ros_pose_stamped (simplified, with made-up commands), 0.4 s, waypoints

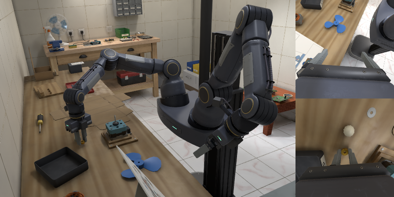R 603 -67 30, 0 0 -100, -90 -44 0, 22. L 262 426 178, 22 -61 -76, -94 -34 0, 110. Base. Camera 706 988 640, -36 -85 -38, -91 41 -5
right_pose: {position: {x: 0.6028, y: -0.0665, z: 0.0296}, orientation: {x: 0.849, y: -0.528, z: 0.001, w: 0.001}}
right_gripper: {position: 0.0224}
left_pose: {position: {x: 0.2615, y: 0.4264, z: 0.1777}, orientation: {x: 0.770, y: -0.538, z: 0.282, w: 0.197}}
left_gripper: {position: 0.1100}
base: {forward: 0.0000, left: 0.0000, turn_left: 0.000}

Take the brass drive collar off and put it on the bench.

right_pose: {position: {x: 0.6026, y: -0.0667, z: 0.0119}, orientation: {x: 0.851, y: -0.526, z: 0.002, w: 0.001}}
right_gripper: {position: 0.0354}
left_pose: {position: {x: 0.2616, y: 0.4266, z: 0.1776}, orientation: {x: 0.770, y: -0.538, z: 0.282, w: 0.197}}
base: {forward: 0.0002, left: -0.0001, turn_left: -0.001}
